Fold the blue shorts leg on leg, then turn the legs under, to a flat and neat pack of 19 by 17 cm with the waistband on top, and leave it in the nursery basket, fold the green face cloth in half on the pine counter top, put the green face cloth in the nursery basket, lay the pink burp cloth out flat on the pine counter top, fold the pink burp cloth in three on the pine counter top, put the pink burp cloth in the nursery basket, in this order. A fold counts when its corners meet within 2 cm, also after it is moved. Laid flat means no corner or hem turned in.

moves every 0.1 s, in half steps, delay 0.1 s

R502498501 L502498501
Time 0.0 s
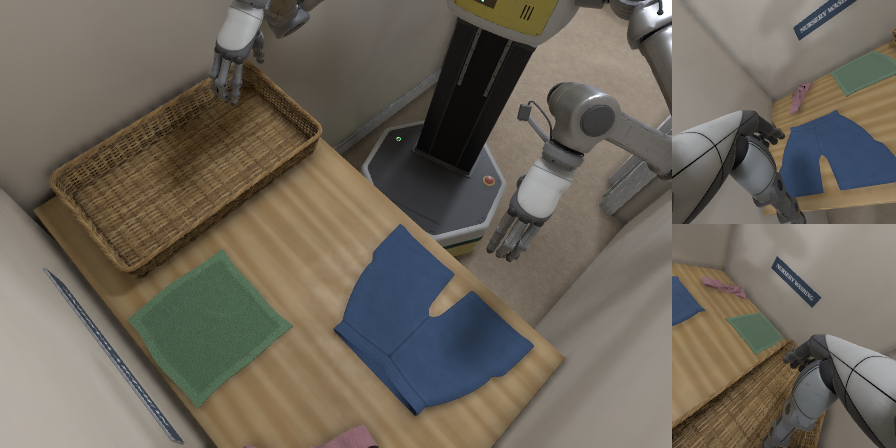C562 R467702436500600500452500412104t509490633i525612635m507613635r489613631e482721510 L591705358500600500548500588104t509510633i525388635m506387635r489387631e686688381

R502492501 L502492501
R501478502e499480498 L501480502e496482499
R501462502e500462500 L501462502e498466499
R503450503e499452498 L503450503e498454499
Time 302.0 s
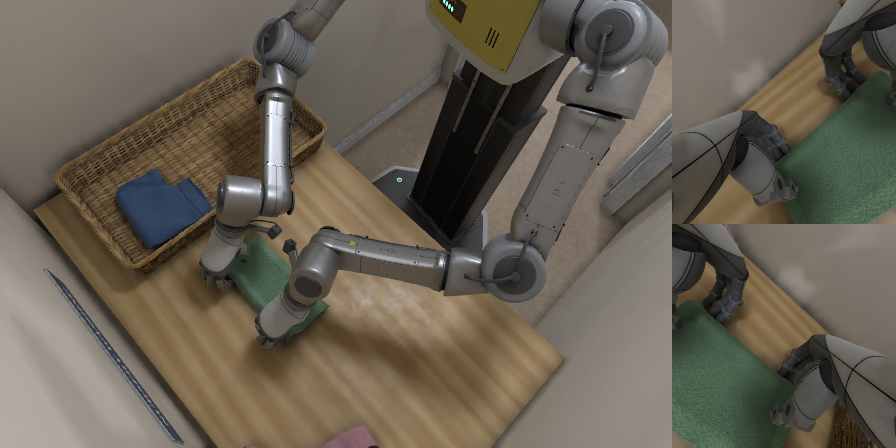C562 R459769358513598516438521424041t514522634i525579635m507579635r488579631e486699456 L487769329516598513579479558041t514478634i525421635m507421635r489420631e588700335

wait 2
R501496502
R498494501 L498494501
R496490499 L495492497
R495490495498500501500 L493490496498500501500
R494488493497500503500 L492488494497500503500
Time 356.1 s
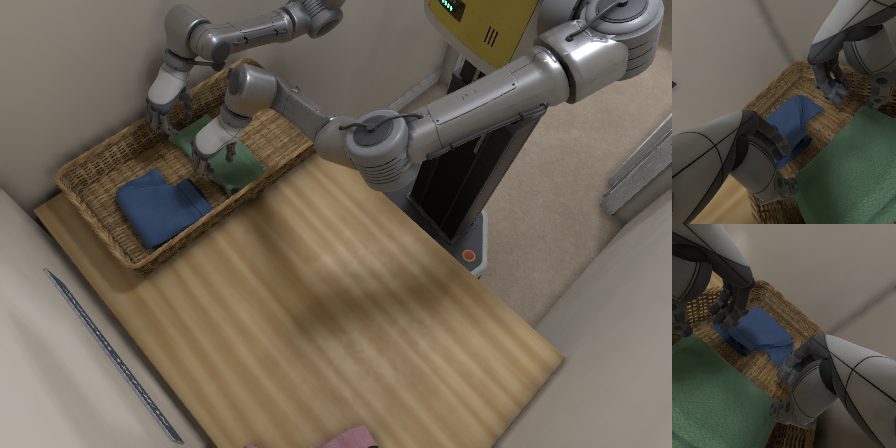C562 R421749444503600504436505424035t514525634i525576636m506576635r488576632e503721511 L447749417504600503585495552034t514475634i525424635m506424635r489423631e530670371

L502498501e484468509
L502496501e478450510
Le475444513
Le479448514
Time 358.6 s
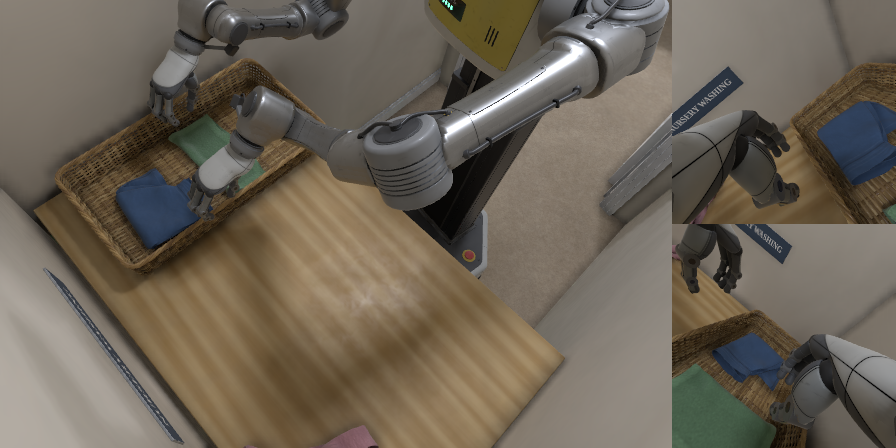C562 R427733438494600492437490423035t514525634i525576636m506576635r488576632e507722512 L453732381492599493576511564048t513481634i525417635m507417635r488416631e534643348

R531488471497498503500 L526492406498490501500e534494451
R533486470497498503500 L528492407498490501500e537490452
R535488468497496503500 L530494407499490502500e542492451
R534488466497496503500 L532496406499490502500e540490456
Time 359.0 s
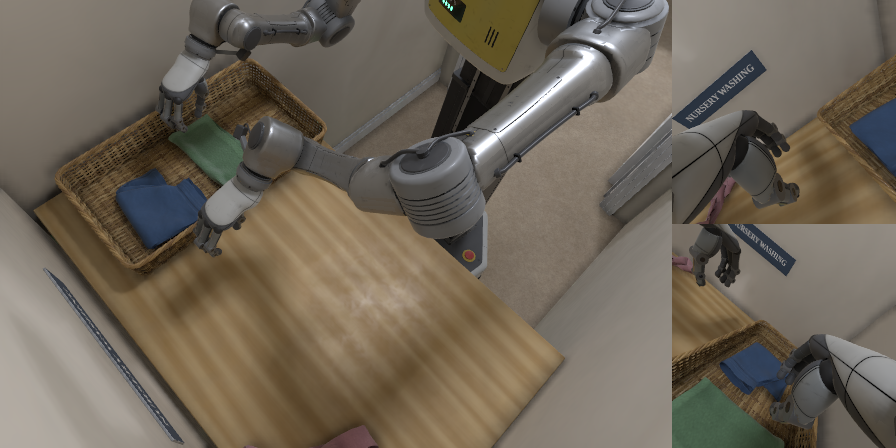C562 R433731432492599489438486423035t514525634i525576636m506576635r488576632e510724508 L458731361491599491571513569048t513481634i525417635m507417635r488416631e542640337

R536490465497496503500 L533498408498488501500
R538490465 L533496410498488501500
R537492467499496502500 L534498414499488502500
R535492468499496502500 L535500418499490502500e540500466
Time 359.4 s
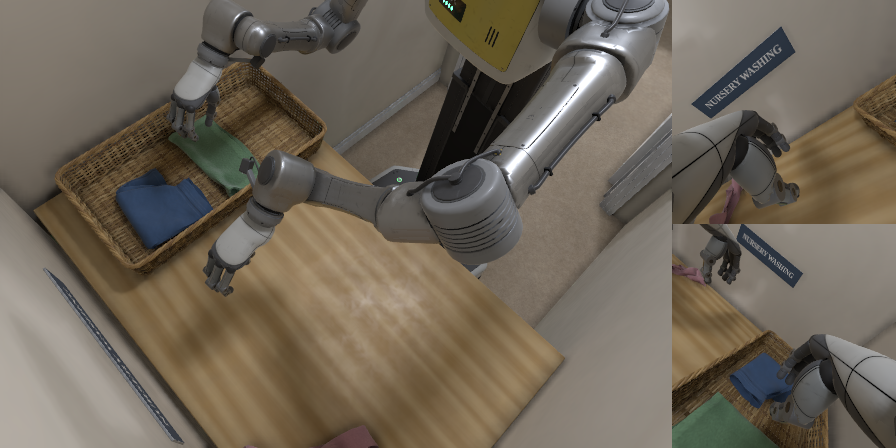C562 R440729425490599487440484422035t514525634i525576636m506576635r488576632e514726504 L465731341491599489565514575048t513481634i525417635m507417635r488416631e551638327

R533492468498496501500 L534502420500490500500e538498471
R529492471498498501500 L534502420500488500500e536498473
R527494472498496501500 L536506420498488501500e535502476
R527494472498496501500e511500480 L536508421498488501500e533502478
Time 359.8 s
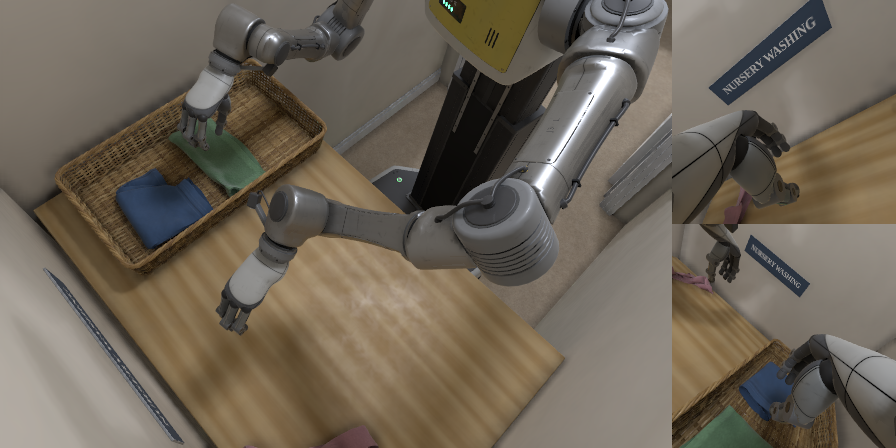C562 R447728418490598486442482420035t514525634i525576636m506576635r488576632e516727501 L472732324491599489559515580048t513481634i525417635m507417635r488416631e560638320

R527492472e512494482 L535508424499488502500e532504481
R527494472498498501500e499496496 L535510426499490502500e531506483
R525496472498498501500e483498507 L538514427498490501500e531510483
R524494473498496501500e487496499 L537510430498488501500e527510486
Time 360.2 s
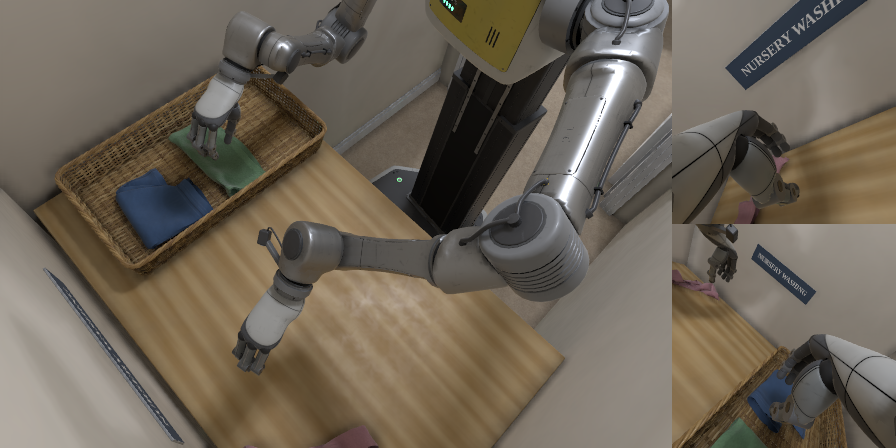C562 R452727412489598484444481419035t514525634i525576636m506576635r488576632e518727498 L479734307491599487552516584048t513481634i525417635m507417635r488416631e568638316

R524496475498496501500e499500488 L535512432498488501500e526512489
R524496475 L535514432498488501500e520516490
R524496475498498501500 L536514436498490501500e521512492
R522496475499496502500e488494495 L535514438498490501500e519514493
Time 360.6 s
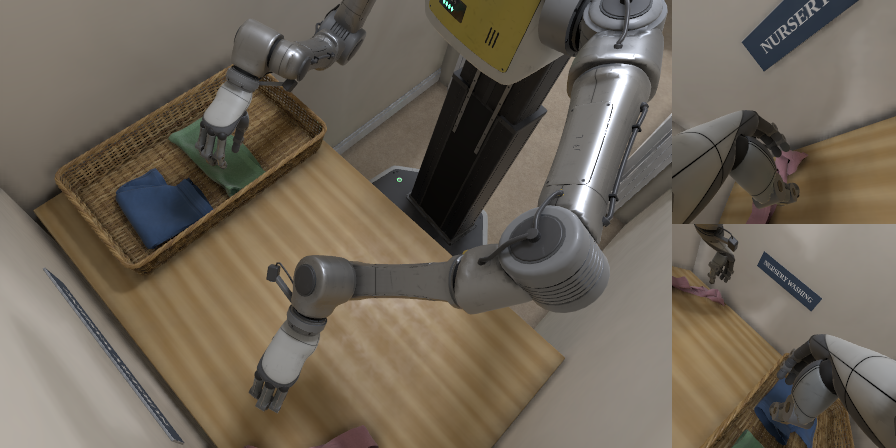C562 R457726406489598483446480418035t514525634i525576636m506576635r488576632e517727497 L486737292492599485545517588048t513481634i525417635m507417635r488416631e574640312

R521496478e475494507 L533514441498490501500e517516493
R519498480500498500500e479498500 L533516447500490500500e515516496
R517496479498498499500 L531514448498490501500e512516497
R517498481 L530514450498492501500e508516498
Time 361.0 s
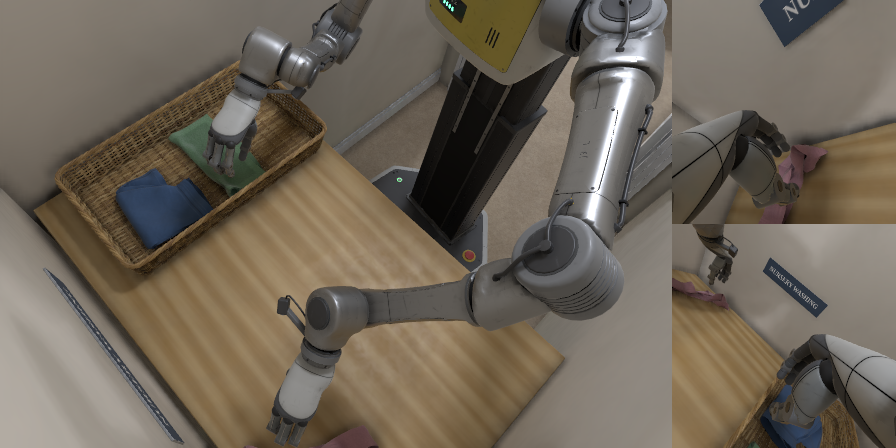C562 R461726400489598483447479417035t514525634i525576636m506576635r488576632e515727496 L494741280493599485538517591048t513481634i525417635m507417635r488416631e579642311

R516498483500498500500 L528512457500492500500
R516498483500496500500 L529512461500492500500
R514498484e492496492 L525512464498494501500
R511498489e485494498 L521510469498494501500
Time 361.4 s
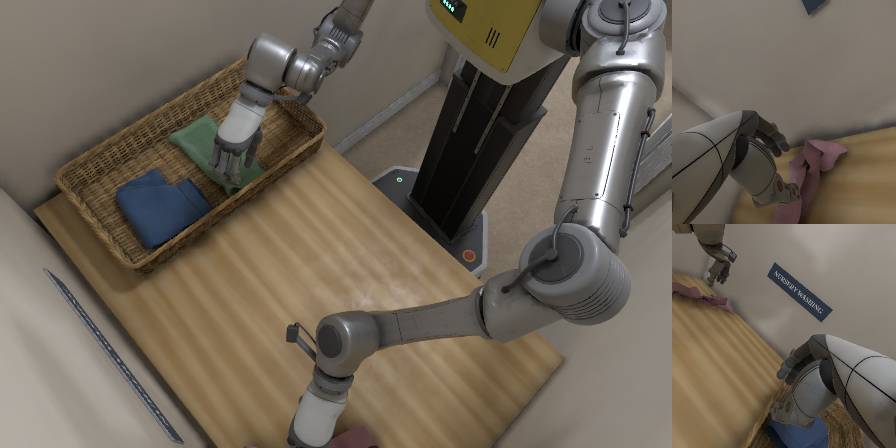C562 R465726396489598482449479417035t514525634i525576636m506576635r488576632e516727493 L500745270494599484533517593048t513481634i525417635m507417635r488416631e582645310

R505498496 L514504482
hold
R501498502
hold
hold
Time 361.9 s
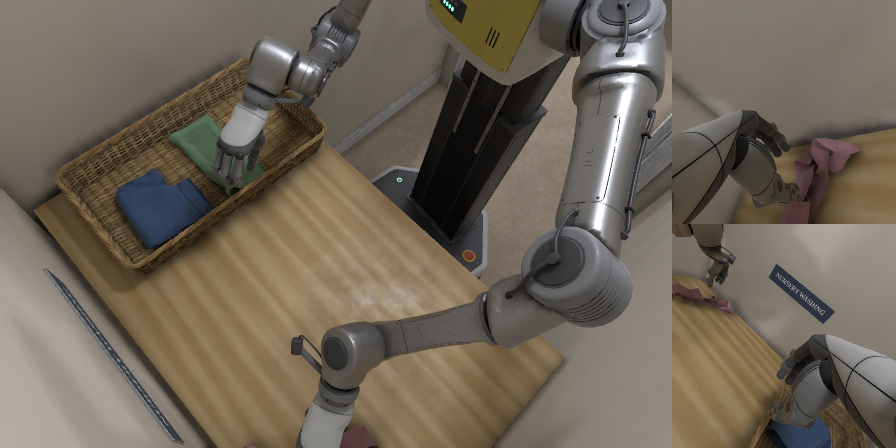C562 R466726394489598482449479416035t514525634i525576636m506576635r488576632e514726493 L502746266494598483531517593048t513481634i525417635m507417635r488416631e583646310

hold
R499500504 L499496504
hold
R500500506
L501498504
hold
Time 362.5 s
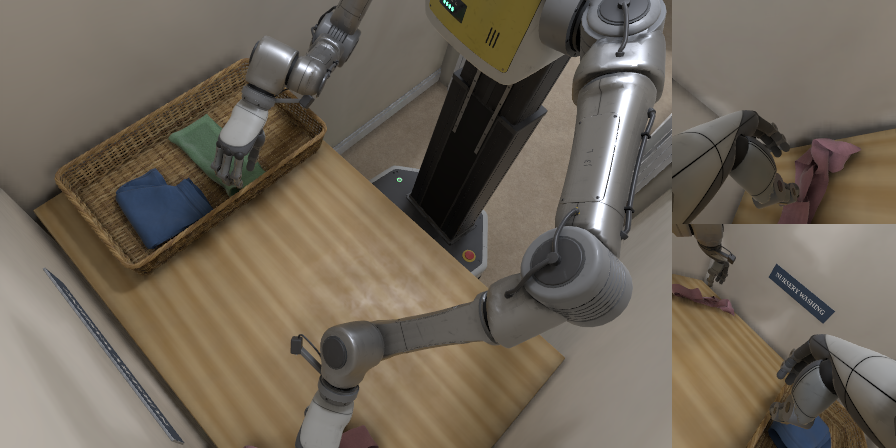C562 R466726395489598482449479416035t514525634i525576636m506576635r488576632e514726494 L502746266494598483531518593048t513481634i525417635m507417635r488416631e583646310

hold
R503492495500498500500 L498494494502502499500t501496500i500503500m500503500r500504500
R503484487498496501500 L498492484502504499500t501495500i500505500m500504500r500505500
R503478481 L497492476504504499500t501495500m500504500r500505500
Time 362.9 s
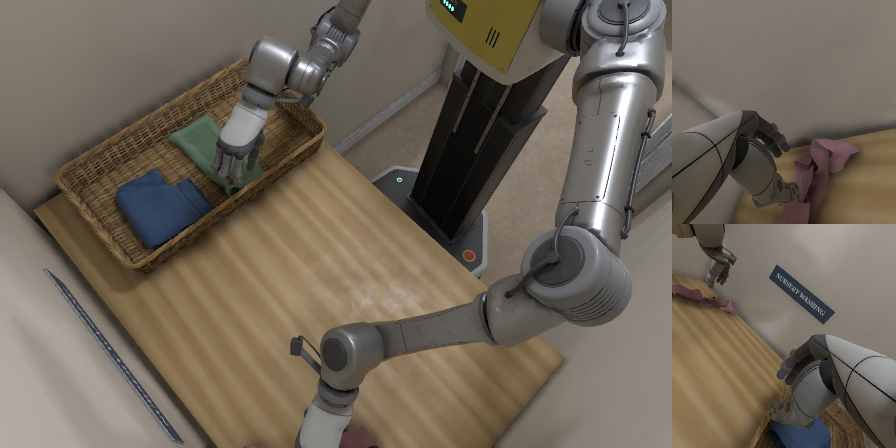C562 R466725394489598482450479416035t514525634i525576636m506576635r488576632e514726493 L501745265495599484532517593045t514479634i525419635m506418635r488419632e583646310

R502476477499496502500 L498492471503506497500t501496500i500505500m500504500r500505500
R503472474497496503500 L495490468504508499500t501497500m500504500
R503468474496496501500e464484483 L495488466506508498500t500499500i500501500m500500501
R503468474496496501500e450478491 L497488466506508498500t501490498i500505499m500502500
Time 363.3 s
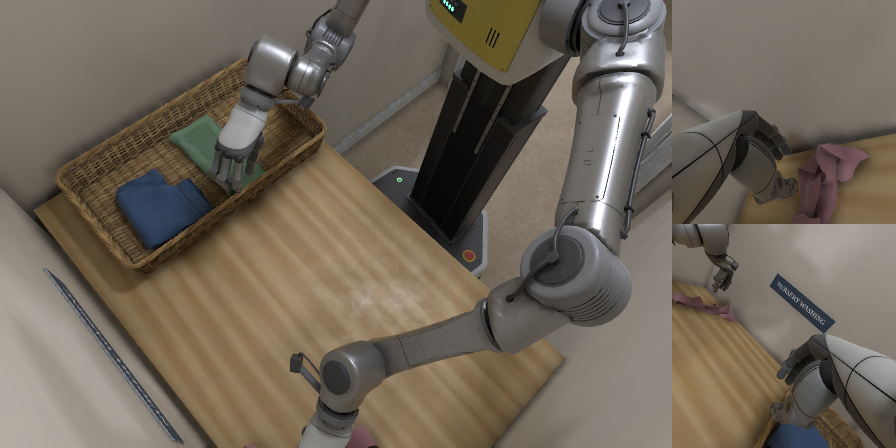C562 R466720388489597480452477415035t514525634i525576636m506576635r488576632e511725488 L500744259495599488537513592034t514474634i525424635m506423635r489424631e583646310

R501470475496494501500e459478486 L495488468503508497500t500499500i500501500m500502500
R501472475e475484478 L496490470503506497500t500493499i500504499m500503499
R504474476498496501500 L496490470504506499500t499504501i500498501m500501500
R505478480499496502500 L497492474504506499500
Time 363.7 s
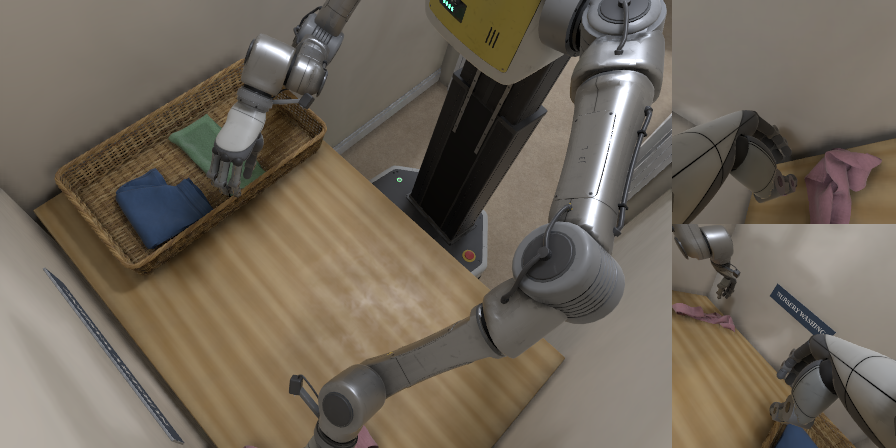C562 R467714382489597478455475414035t514525634i525576636m506576635r488576632e503721485 L499743251497600492542509591026t515469633i525428635m506425635r488425631e581645310

R504480484498496501500 L499492480502504499500
R502488493498498501500 L500492492500502500500
hold
hold
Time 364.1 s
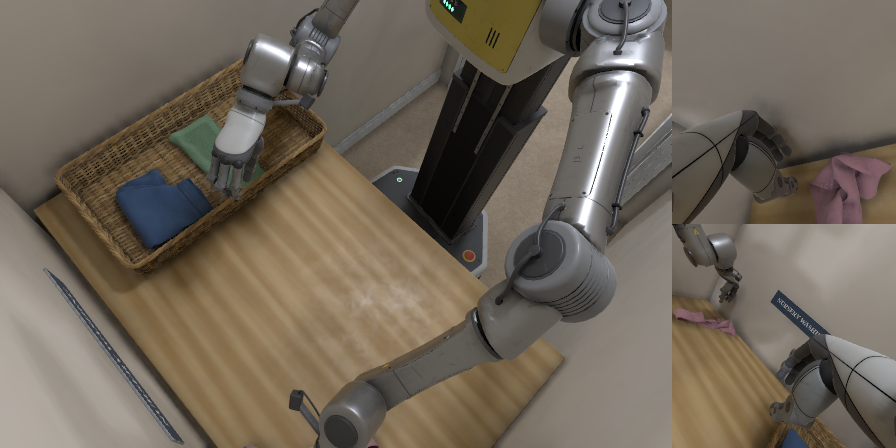C562 R467711379489597477457474413035t514525634i525576636m506576635r488576632e501719482 L499742247497600494544507589032t515473634i525425636m506425635r488425631e578646311

hold
hold
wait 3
L504498505
hold
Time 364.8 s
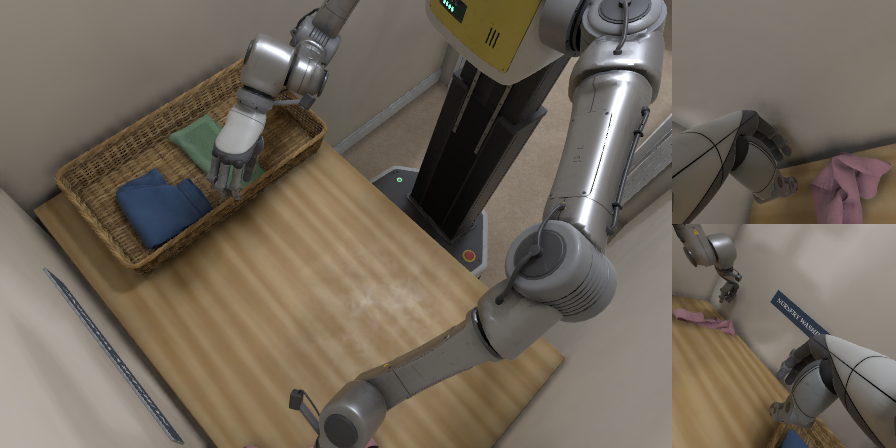C562 R467711379489597477457474413035t514525634i525576636m506576635r488576632e501719482 L499742247497600494544507589032t515473634i525425636m506425635r488425631e579646311

hold
L501496504
R501502502 L501500504
R501514504e497514497 L501512504e487516506
R501530504e497532497 L501530504e487534506
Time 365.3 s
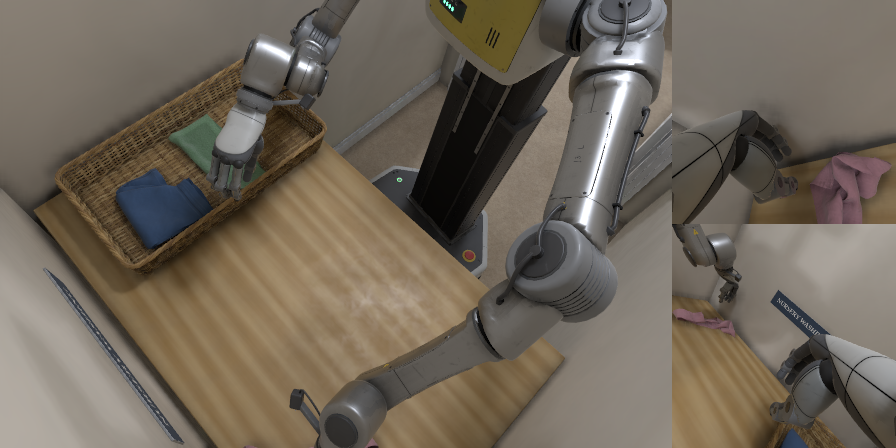C562 R467711379488597477457474413035t514525634i525576636m506576635r488576632e501719482 L499742247497600494544507589032t515473634i525425636m506425635r488425631e579646311

R499546502e499544498 L501544504e489550505
R499552502e502544501 L501552504e491560507
R501546504e501542502 L503546503e493554504
R501540504e498540499 L503538503e493548504
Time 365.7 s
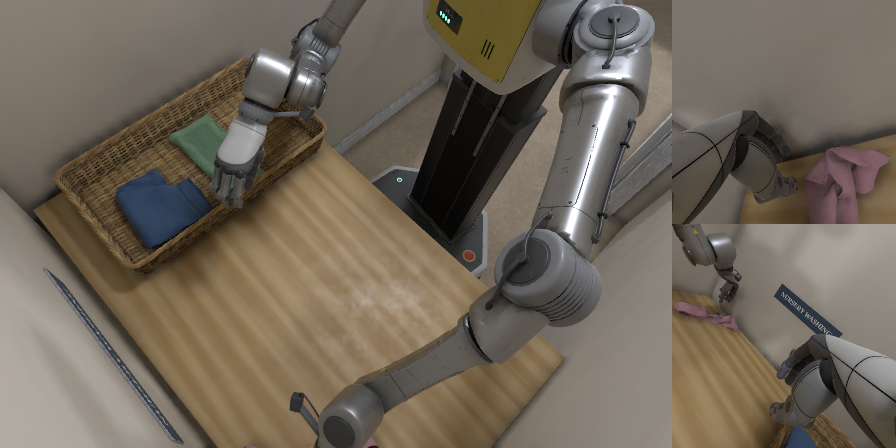C562 R467720379489597477457474413035t514525634i525576636m506576635r488576632e502728482 L499752248497600494544507589032t515473634i525425636m506425635r488425631e578654312

R501538504e497540497 L501532504e493546504
R501536504e497540497 L501534504e493546504
R501526502e492536492 L503526503e496536501
R501512502e492520492
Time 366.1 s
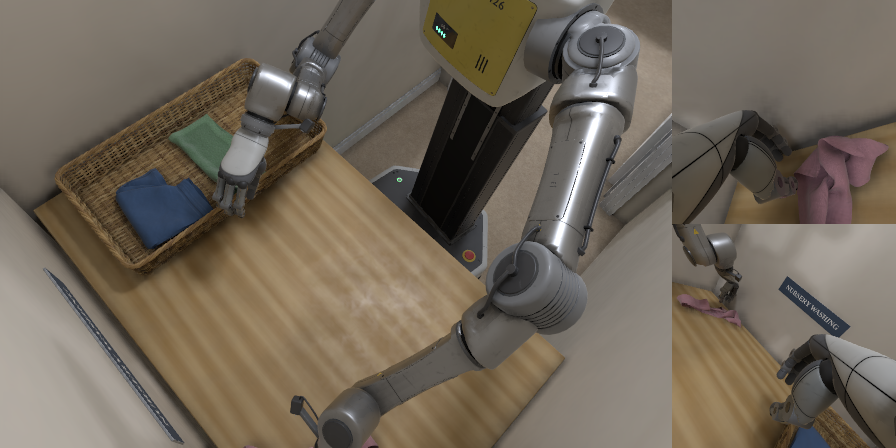C562 R467729379488597477457474413035t514525634i525576636m506576635r488576632e502736482 L499760248497600494544507589032t515473634i525425636m506425635r488425631e578663312

hold
L501496504
hold
hold
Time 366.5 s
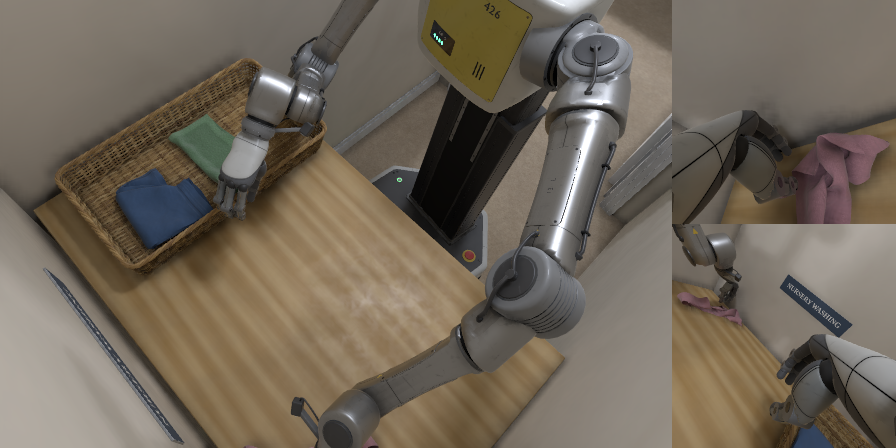C562 R467731379488597477457474413035t514525634i525576636m506576635r488576632e501739482 L499762247497600494544507589032t515473634i525425636m506425635r488425631e578665311

L501504502502500499500
L498508499
L497510497503500497500
L497512497503500497500
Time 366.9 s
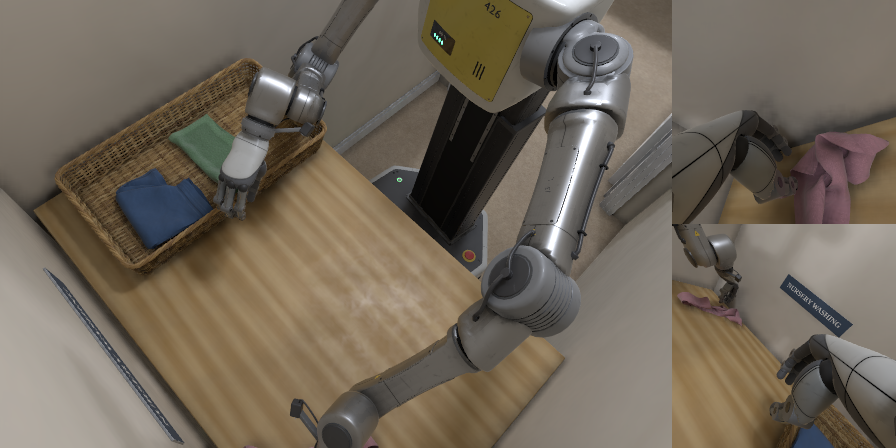C562 R467731379488597477457474413035t514525634i525576636m506576635r488576632e501739482 L499763247497600495544506589032t515473634i525425636m506425635r488425631e577666312

L495514497504500499500
L498516499504500499500
L498514501e480534516
L501514502499500498500e485538514
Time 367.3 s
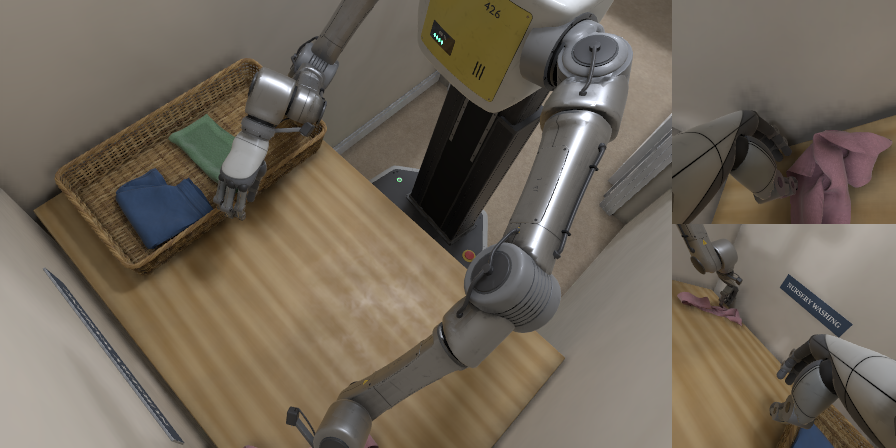C562 R467731379488597477457474413035t514525634i525576636m506576635r488576632e501739482 L498767246498600499544502590032t515473634i525425636m506425635r488425631e572670315

L501516504
L501516504502500499500
L501512504
L503510503
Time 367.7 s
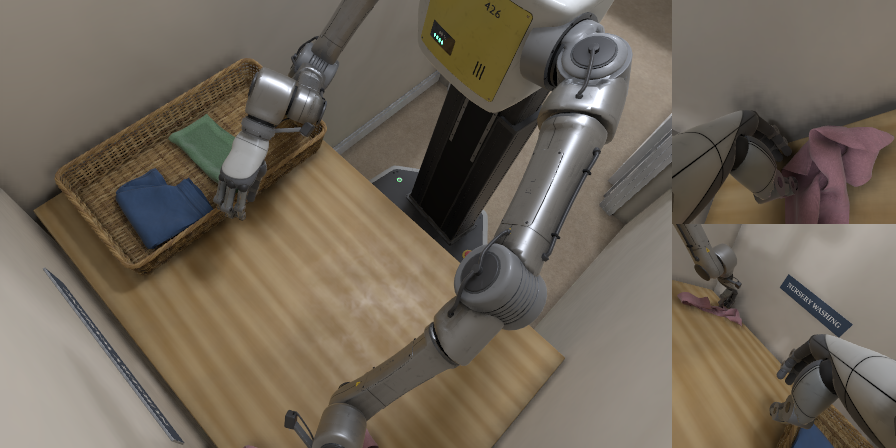C562 R467731379488597477457474413035t514525634i525576636m506576635r488576632e501739482 L497771245499600500545501590032t515473634i525425636m506425635r488425631e570676317

hold
hold
hold
L505498509t500498500i500503500m500502500r500502500
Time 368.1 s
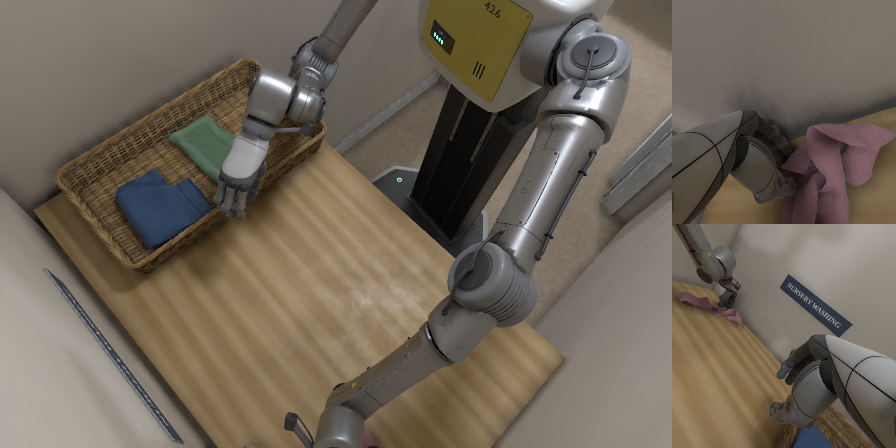C562 R467731379488597477457474413035t514525634i525576636m506576635r488576632e501739482 L497772245499600500545500589032t515473634i525425636m506425635r488425631e569678319

R501498502 L505498511t501495500i500506500m500505500r500505500
L508498512i500507499r500505500
L506498513t501496500i500507499m500505500r500505500
L505498511t501497500i500506500m500505500r500505500
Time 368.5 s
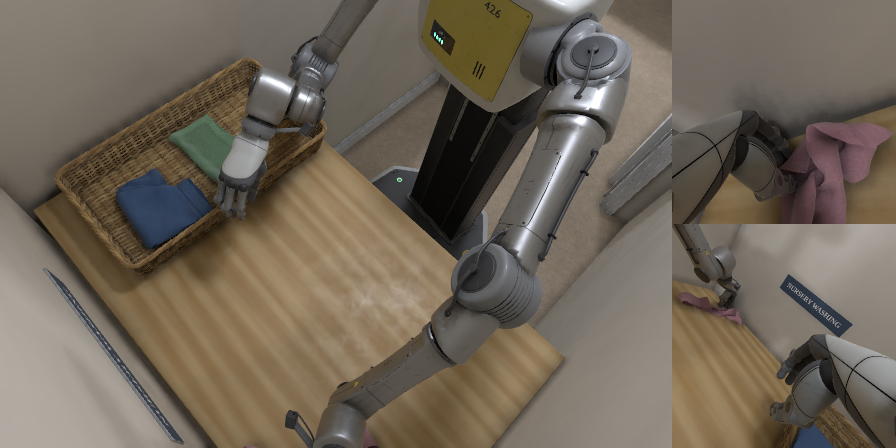C562 R467731379489597477457474413035t514525634i525576636m506576635r488576632e501739482 L498772246499600500544500590023t515469634i525430636m506429635r489429632e570677317

L505498511t500497500m500505500r500505500
L507498510t500497500i500505500m500505500r500506500
L506498513t500497501i500506500m500505500r500506500
L506496513t500497501i500506500m500505500r500506500
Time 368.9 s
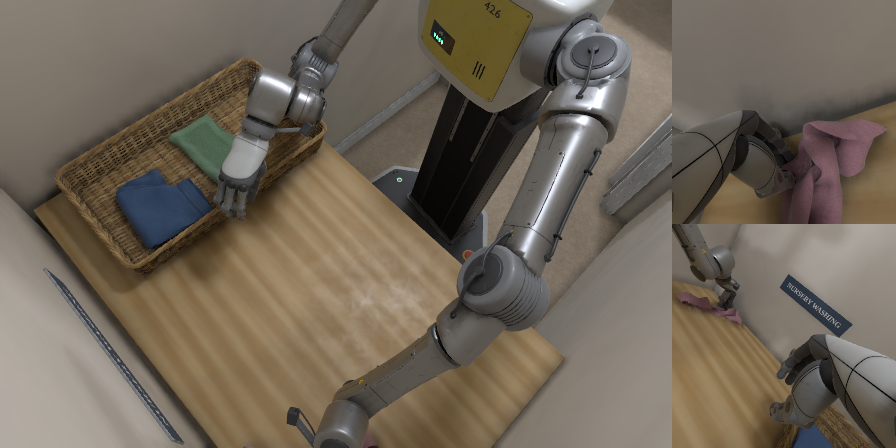C562 R467731379489597477457474413035t514525634i525576636m506576635r488576632e501739482 L498772247499600500544501590013t516465634i525436636m506435635r489435632e572676316

L505496511t500497501i500506500m500505500r500506500
L504498507t501495500i500506500m500505500r500506500
Lt501494500i500507499m500505500r500506500
L504498505t501493500m500506500r500506500
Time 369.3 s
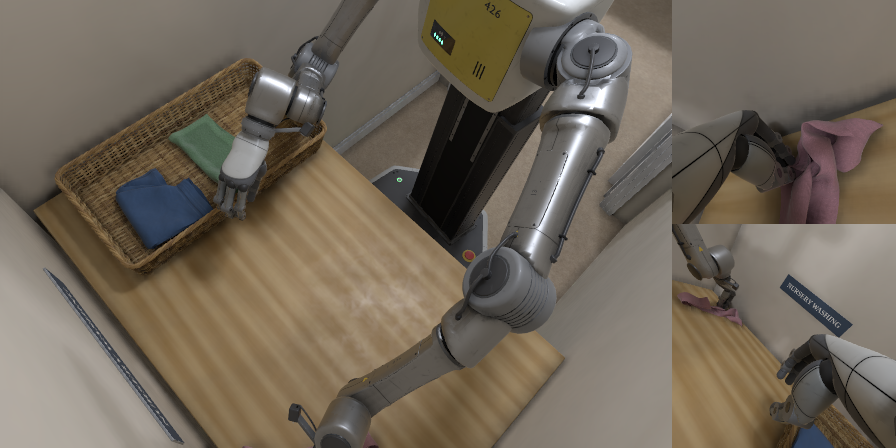C562 R467731379489597477457474413035t514525634i525576636m506576635r488576632e501739482 L499772248499600500545501590002t517461635i525443636m506441636r489443632e573674315

Lt501493499m500506499
Lm500502499
Lt502484495i497509497m500505498
Lt503475490i496514494m499507496
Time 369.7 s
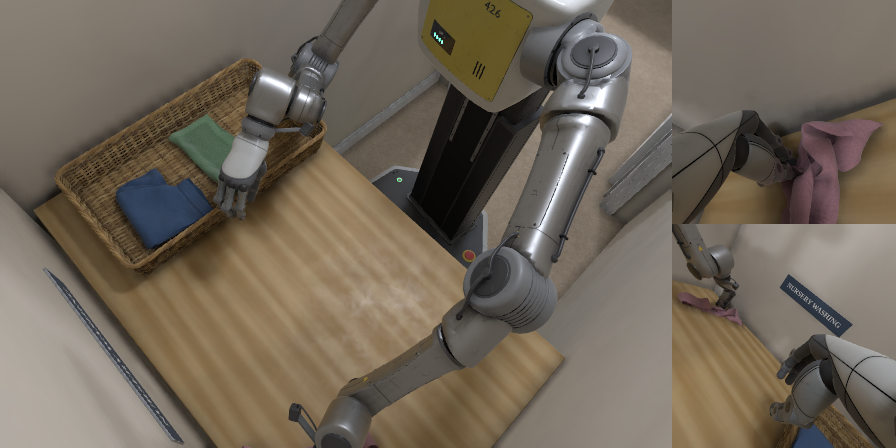C562 R467731379489597477457474413035t514525634i525576636m506576635r488576632e501739482 L499772249499600500545500590000t517459636i526446636m507445636r489449632e574674315

Lt504469486i495517492m499509495
Lt504469487i494516493
Lt503471488
Lt503472488i495518492
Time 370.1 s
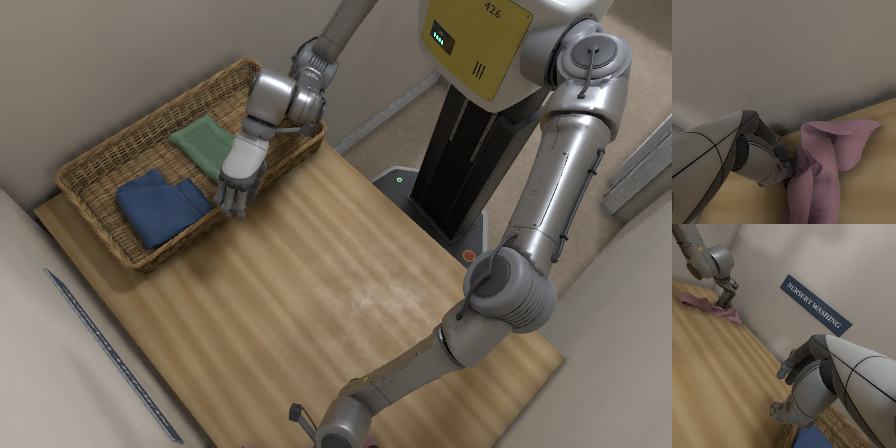C562 R467731379489597477457474413035t514525634i525576636m506576635r488576632e501739482 L499772249499600500545500590000t517456635i526445636m506447635r489449632e574674315

R501492502e499492498 L502492506t503473488e491500507
R501478502e499480498 L502478506t503474488e491486507
R501462504e498464499 L503462503t503474488e491472507
R501450504e495454497 L503448503t503474488e495460504
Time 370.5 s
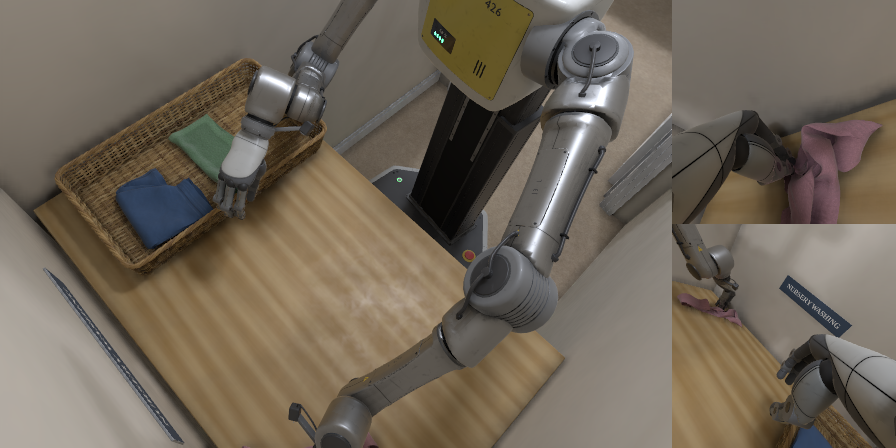C562 R467729379489597477457474413035t514525634i525576636m506576635r488576632e501737481 L499771249499600500545500590000t518453634i525444636m506446635r489449632e574672315

R501444504e495452495 L504440505t503474488i496521491e496454501
R501448504e495452495 L504444505t503474488e494456502
R501452502e497454497 L503450503t503474488e493460504
R501456502e498456499 L503454503t503475489e491466507
